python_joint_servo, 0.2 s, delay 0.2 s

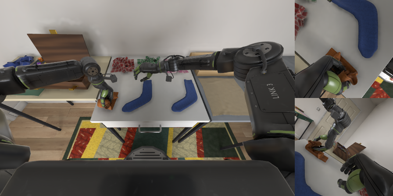R joints 97 21 -126 74 24 35 66, 539 50 863, 5 53 -85, 8 84 53, 21, tips 15 29 124, 21 65 125, 4 65 125, -12 65 122, -27 67 109. L joints 92 52 -104 107 89 -80 36, 387 235 817, -60 20 -77, -73 25 64, 16, tips 15 -29 124, 21 -60 125, 4 -60 125, -13 -56 122, -28 -58 109. Torso joints 332. Base. Head 0 55. Camera 95 1 1293, 57 0 -82, 0 -100 0
right.servo_j([1.685, 0.359, -2.203, 1.287, 0.415, 0.616, 1.158])
right.gripper.move(0.021)
right.move_thumb(0.015, 0.029, 0.124)
right.move_index(0.021, 0.065, 0.125)
right.move_middle(0.004, 0.065, 0.125)
right.move_ring(-0.012, 0.065, 0.122)
right.move_little(-0.027, 0.067, 0.109)
left.servo_j([1.606, 0.913, -1.809, 1.871, 1.553, -1.396, 0.625])
left.gripper.move(0.016)
left.move_thumb(0.015, -0.029, 0.124)
left.move_index(0.021, -0.060, 0.125)
left.move_middle(0.004, -0.060, 0.125)
left.move_ring(-0.013, -0.056, 0.122)
left.move_little(-0.028, -0.058, 0.109)
torso.move(0.332)
base.move(0.000, 0.000, 0.000)
head.move(-0.002, 0.961)

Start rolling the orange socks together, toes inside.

right.servo_j([1.686, 0.360, -2.203, 1.289, 0.416, 0.615, 1.158])
right.move_thumb(0.015, 0.028, 0.124)
right.move_ring(-0.012, 0.066, 0.122)
left.servo_j([1.602, 0.855, -1.805, 1.771, 1.637, -1.475, 0.647])
left.gripper.move(0.013)
left.move_thumb(0.015, -0.031, 0.124)
left.move_index(0.021, -0.058, 0.124)
left.move_middle(0.004, -0.059, 0.125)
left.move_ring(-0.013, -0.055, 0.121)
left.move_little(-0.028, -0.056, 0.109)
head.move(-0.004, 0.961)
